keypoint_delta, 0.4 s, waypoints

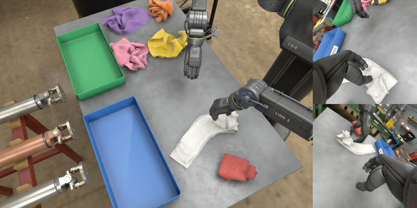R 134 757 564, 0 100 0, -12 0 -99, 40, tips 13 13 104, 17 66 105, 4 66 106, -10 66 102, -23 68 92. L 232 793 388, 23 97 -8, 93 -24 -28, 24, tips 13 -21 105, 17 -58 105, 3 -58 105, -10 -58 102, -23 -60 92. Base. Camera 1679, -3 88 48, 100 3 0

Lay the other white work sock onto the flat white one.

R500500500 L509495498488505504487500504t500501500i500500500m500500500r500499500l500500500 B500500500
